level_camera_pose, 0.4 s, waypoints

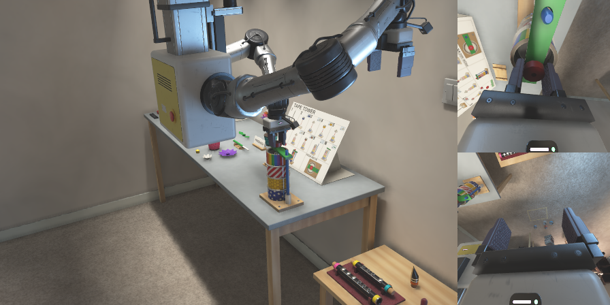R 403 227 1079, 0 100 0, 42 0 -91, 94. L 151 580 1518, 0 100 0, -91 0 -42, 34. Base. Camera 834, -3 37 93, 100 7 0
R601557520500600500542500409094 L538645629500600500409500458034 B500500500

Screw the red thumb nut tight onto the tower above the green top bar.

L538645629500600500409500457046
